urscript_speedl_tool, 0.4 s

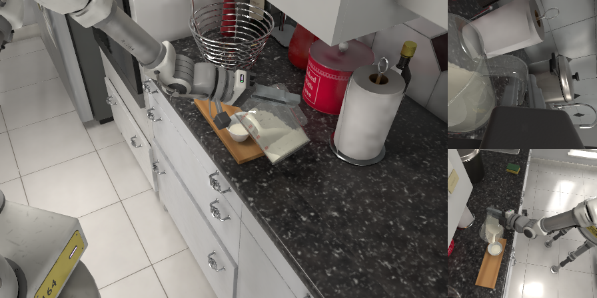R 146 538 685, 95 31 9, 32 -86 -40, 10. Camera 1649, 1 71 71, 100 -1 0

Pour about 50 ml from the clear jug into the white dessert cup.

speedl(in_tool([0.053, 0.011, -0.039, -0.25, 0.00, -0.32]), a=5)
rq_move(254)
